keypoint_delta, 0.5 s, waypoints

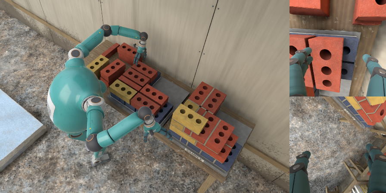R 118 1237 620, 34 93 -12, 94 -35 0, 126, tips 0 -75 146, 12 74 147, -12 74 147. L 16 1500 1508, -8 99 -11, 60 14 79, 121, tips 0 70 146, 12 -68 146, -12 -68 146. Base. Camera 1704, 3 80 59, 100 -4 0

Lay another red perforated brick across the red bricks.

R500500500 L400523662508489514515513517t500500499i500500500m500501500
